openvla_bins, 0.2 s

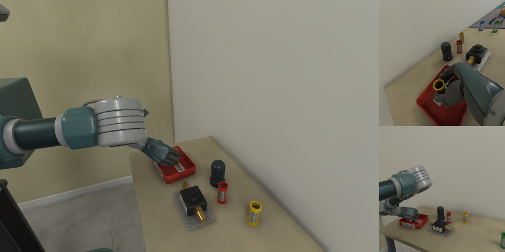R -63 112 807, 50 33 80, 73 33 -60, 33, tips 15 20 124, 22 68 126, 4 69 125, -13 62 122, -27 64 109. Base. Camera 535, -1 -89 -46

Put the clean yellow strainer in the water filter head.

128 128 128 128 128 128 144 128 123 128 128 135 127 128 134 128 128 137 128 128 137 128 128 128 128
